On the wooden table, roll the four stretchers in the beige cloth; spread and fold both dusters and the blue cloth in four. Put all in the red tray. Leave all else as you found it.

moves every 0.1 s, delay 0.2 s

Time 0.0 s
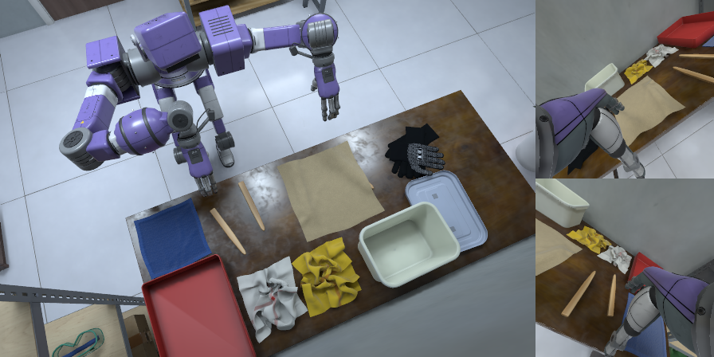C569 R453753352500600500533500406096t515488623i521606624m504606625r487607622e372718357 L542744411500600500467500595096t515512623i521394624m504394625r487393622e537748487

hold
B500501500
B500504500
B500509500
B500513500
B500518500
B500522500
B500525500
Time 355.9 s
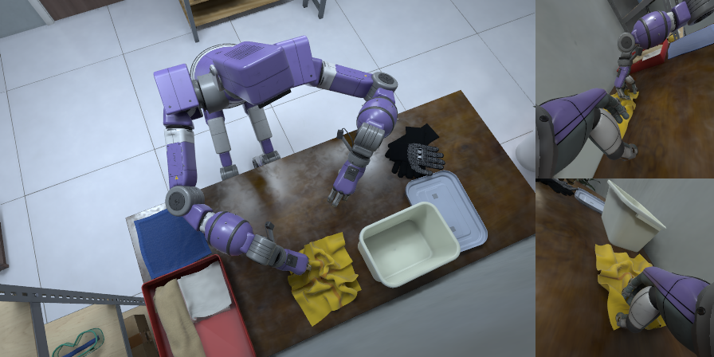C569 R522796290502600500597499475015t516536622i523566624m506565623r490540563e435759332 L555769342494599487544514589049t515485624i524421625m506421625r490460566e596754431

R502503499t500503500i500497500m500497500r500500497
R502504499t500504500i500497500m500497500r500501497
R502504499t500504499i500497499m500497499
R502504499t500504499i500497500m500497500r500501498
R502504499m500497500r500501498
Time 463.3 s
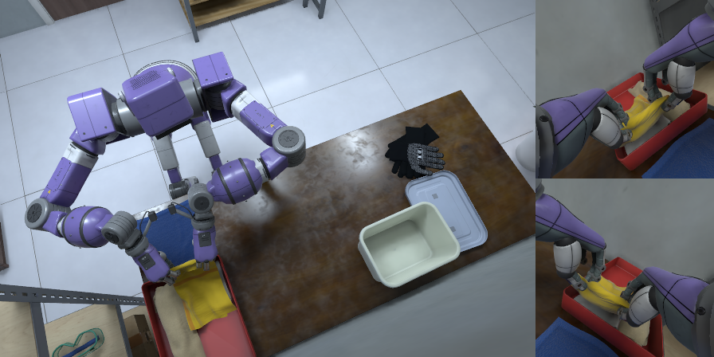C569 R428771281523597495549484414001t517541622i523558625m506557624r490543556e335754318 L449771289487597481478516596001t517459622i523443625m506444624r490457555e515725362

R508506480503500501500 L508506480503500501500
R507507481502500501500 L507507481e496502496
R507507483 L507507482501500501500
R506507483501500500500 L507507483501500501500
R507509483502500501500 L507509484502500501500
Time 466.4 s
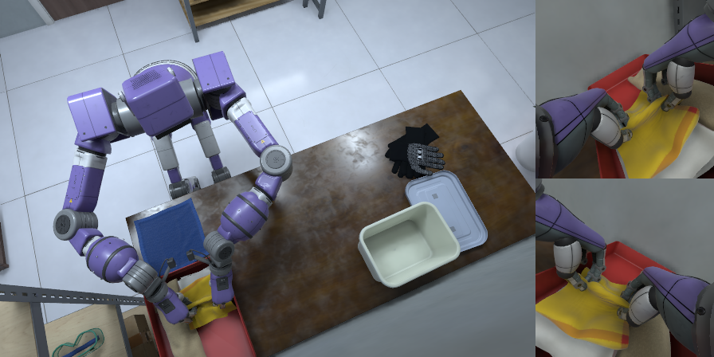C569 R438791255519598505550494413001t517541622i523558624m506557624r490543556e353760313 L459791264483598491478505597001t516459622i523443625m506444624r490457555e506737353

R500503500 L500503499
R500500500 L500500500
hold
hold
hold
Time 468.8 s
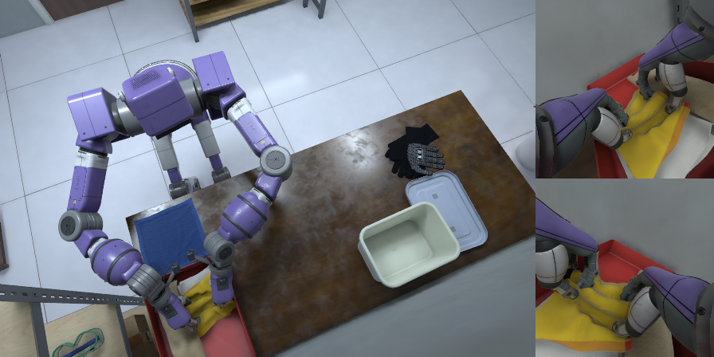C569 R440792251520598503544494410047t515517624i523576625m506581625r490540566e358760313 L459792264483598491478505597001t516459622i523443625m506444624r490457555e506737353

R501500496500501500500t500496500i500505500m500504500
R501500497i500503500m501502500
R501500498500501500500m501499500
Rm500496500
hold
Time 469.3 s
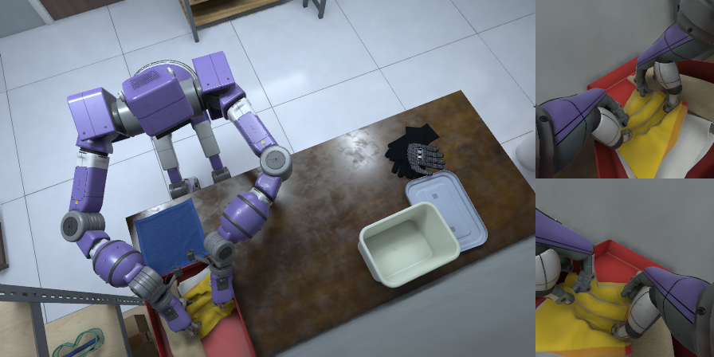C569 R440792249520598503543494410056t515513624i523581625m506586625r490540566e359759312 L459792264483598491478505597001t516459622i523443625m506444624r490457555e506737353

Rm500497500
hold
hold
hold
R499500500496500499500
R499500501493500497500t500503500i500498500m500498500
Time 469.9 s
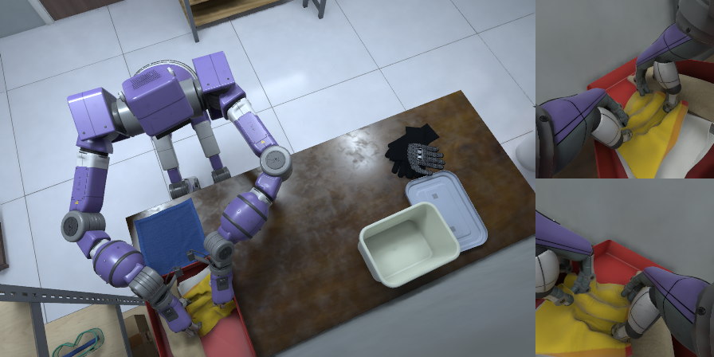C569 R440792249520598503542494410054t515512624i523581625m506582625r490540566e359759312 L459792264483598491478505597001t516459622i523443625m506444624r490457555e506737353

R499500502t500504500
R499499502498499499500t500510500i500495500m500496500r500500498
R499500502t501515498i500493499m500493499r500500497
R499500502500499500500t501514498i500492499m500493499
R499500502t501511498i500493499m500493499r500500497
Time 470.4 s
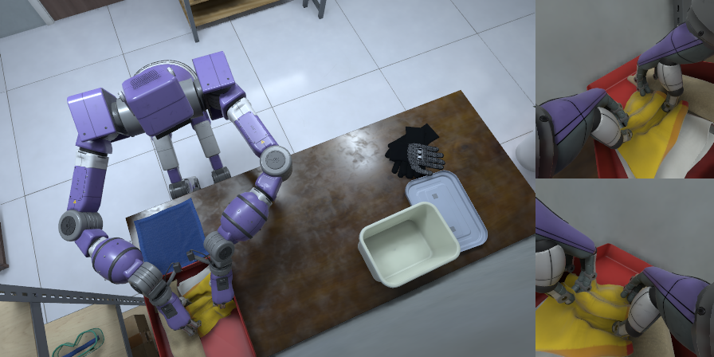C569 R440792250522597497543487411040t515521624i523576625m506577625r490540564e356761313 L459792264483598491478505597001t516459622i523443625m506444624r490457555e506737353

R499500502500499500500t500507499i500494500m500494499r500500497
R499500502500499500500t500506499i500495500m500494499
R500500501500499500500t500505499i500495500m500495500r500500497
R500500501500499500500t500505499i499495499m500495500
R499501502t500504500i499495500m500496500r500501497
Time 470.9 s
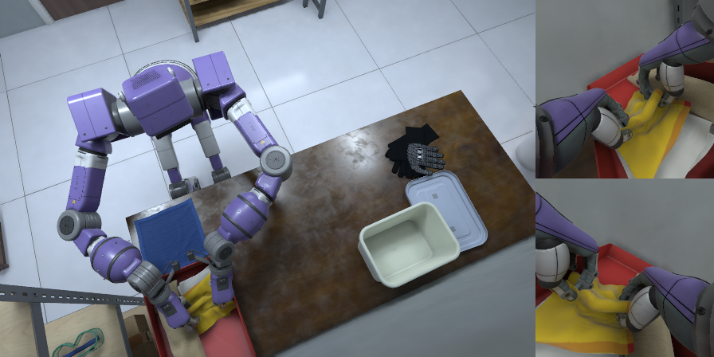C569 R440792251522597497544487411017t516535622i523567624m506567623r490540560e355761314 L459792264483598491478505597001t516459622i523443625m506444624r490457555e506737353

R499500502500499500500t500504500i500496500m500496500
R499500502501498500500t500504500i500496500m500496500
Rt500504499i500496499m500496499r500501499
R499500501500499500500t500504499i500496499m500496499
R499500502t500504499i500496499m500497499r500501499
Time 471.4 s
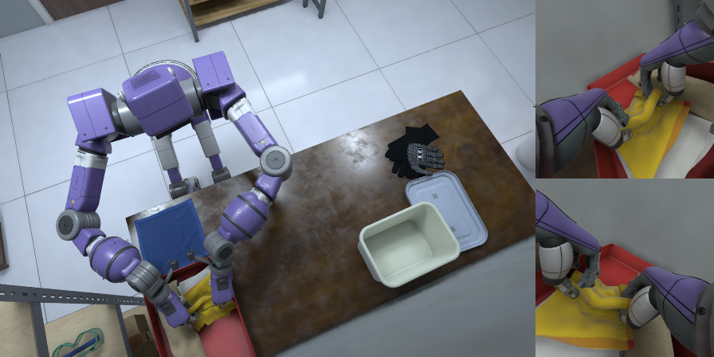C569 R439792252523597498547488412005t516540621i523560624m506561623r490542557e354761314 L459792264483598491478505597001t516459622i523443625m506444624r490457555e506737353

R499501502500499500500
R499501502t500504499m500497500
R499500501500499500500i499497500
R499500501
Rt500505498i500496499m500496499
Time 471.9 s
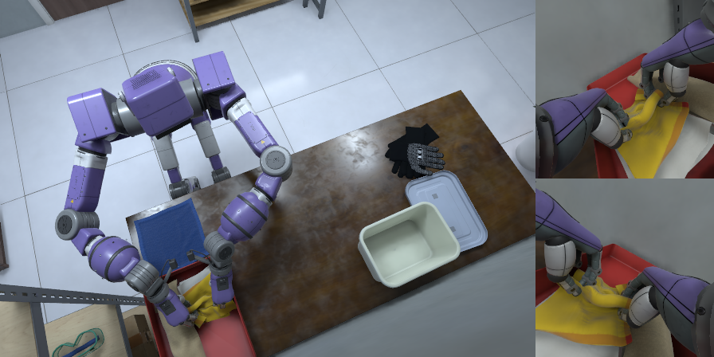C569 R439792253523597498548487413003t516541622i523558624m506559624r490543556e353761314 L459792264483598491478505597001t516459622i523443625m506444624r490457555e506737353

Rt500506498i500496499
Ri500496499
Ri499496499
Rt500507498m499496499
Ri499496499
hold
Ri500495498m500496498
hold
R500499500t500508497 L500500499
R500496501500499500500 L500496500499499500500
R500491502500498500500i499496499 L499491500
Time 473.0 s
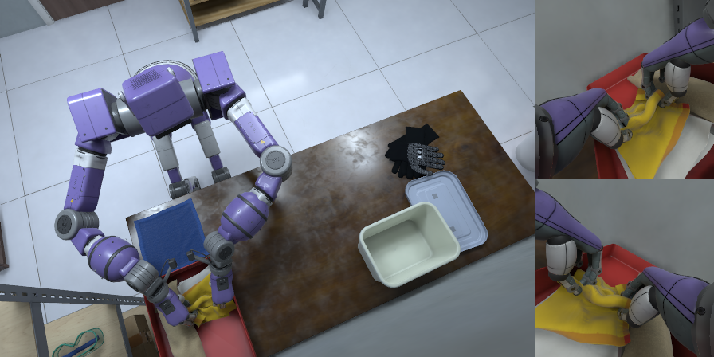C569 R439792253523597498548487413002t516540622i524557624m506558624r490543556e353761314 L459792264483598491478505597001t516459622i523443625m506444624r490457555e506737353

R499486503501497501500 L499486501498498499500
R498482505501497501500 L498483502498498499500
R498482506501497501500 L498482504497498499500
R498483507501497501500 L498482504497498499500
R498484508500499500500 L498484505498499499500
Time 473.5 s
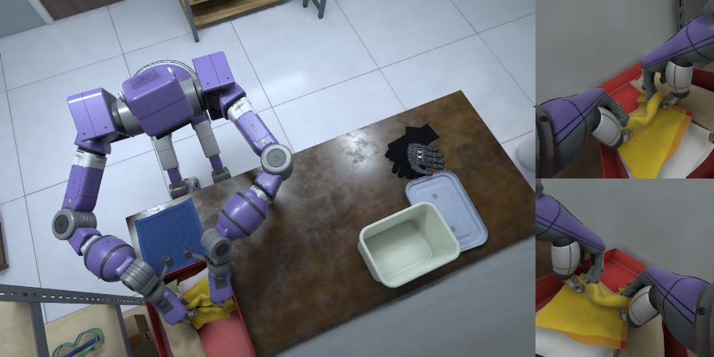C569 R438785255521598500552489415002t516540622i523557624m506558624r490543556e352758313 L458785264484598487475509596001t516459622i523443625m506444624r490457555e507735354

R497485509500501500500e494491499 L498485505499501499500
R496486511500502500500 L497486507499503499500
R495485512499503500500 L496486509499503500500
R495486513499503500500 L496486511499503500500e506489506
R494487514499503500500 L496486512500504500500
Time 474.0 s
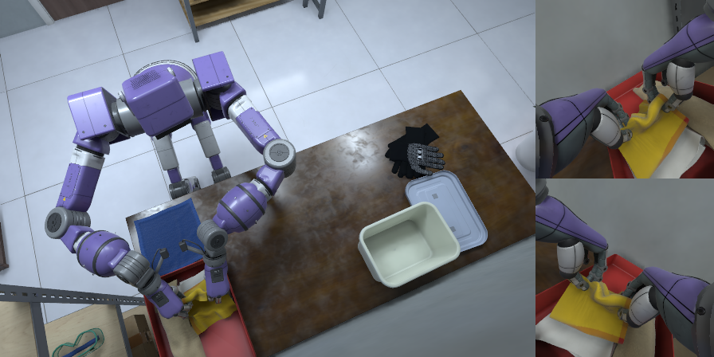C569 R436777260521598499551488415002t516540622i523557624m506558624r490543556e349755313 L457777268485598484477512596001t516459622i523443625m506444624r490457555e509731356

R494487516499503500500 L495487513500504500500
R494490516500504500500 L494490514499504500500
R494492516500504500500 L494492514499503499500
R494495516499503499500 L495495513499503499500
R493498516499504499500 L495498513500504500500
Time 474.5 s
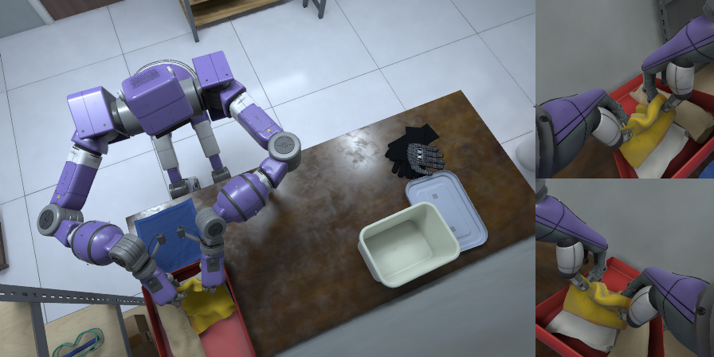C569 R433771268521598496545487412002t516540622i523557624m506558624r490543556e344753314 L454771274485597484483514598001t516459622i523443625m506444624r490457555e512727359

R494500516500504500500 L495500513500504500500
R494500516500504500500 L495500513500504500500
R494500517500504500500 L494500514500505500500
R494500518500504500500 L494501514500505500500
R494501518500504500500 L495501514499505500500e506499506
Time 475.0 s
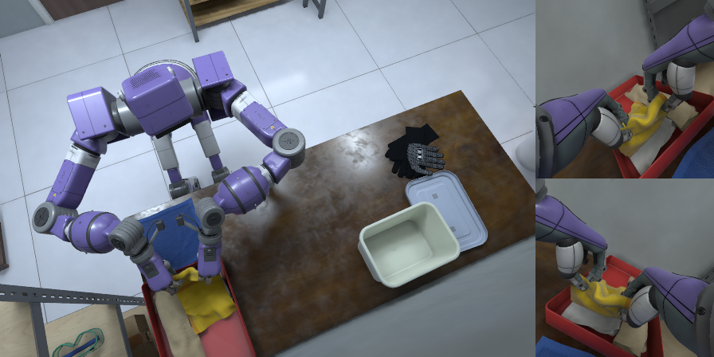C569 R429770277522597493538485409002t515540622i523557624m506558624r490543556e340754316 L451770282484597484491515599001t516459622i523443625m506444624r490457555e515727362

R493502518500505500500e493499502 L494501515499504500500e506498506
R493502518500504501500 L494501514500504500500e505500505
R495500514499503501500 L495501511500503500500e504500504
R496501510500502500500 L497501508500503500500
L499501505
